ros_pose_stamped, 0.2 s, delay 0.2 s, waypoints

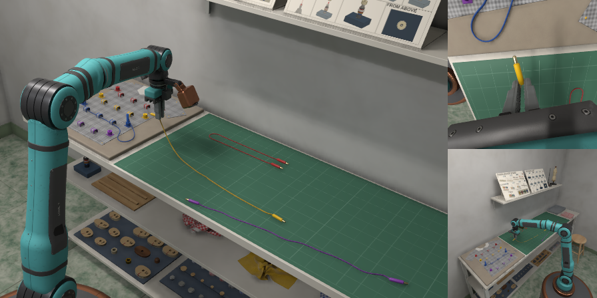R 666 309 126, 0 -1 -100, 94 35 -1, 9. Base. Camera -240 -1155 1054, 54 65 -53, 78 -62 4
pose: {position: {x: 0.6664, y: 0.3086, z: 0.1261}, orientation: {x: 0.571, y: 0.821, z: -0.004, w: 0.000}}
gripper: {position: 0.0086}
base: {forward: 0.0000, left: 0.0000, turn_left: 0.000}

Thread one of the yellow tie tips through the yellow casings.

pose: {position: {x: 0.6876, y: 0.4242, z: 0.0796}, orientation: {x: 0.603, y: 0.798, z: 0.000, w: -0.002}}
gripper: {position: 0.0000}
base: {forward: 0.0002, left: 0.0001, turn_left: 0.000}
